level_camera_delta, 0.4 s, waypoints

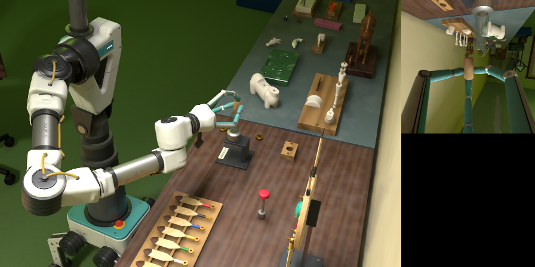R 117 841 1244, 67 16 72, -61 -44 66, 17, tips 0 -15 199, 15 9 199, -11 7 198. Base. Camera 1088, 0 61 79, 100 0 0

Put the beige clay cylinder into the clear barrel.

R498505531514501493485t500509497i487490495m510494496 B500500500
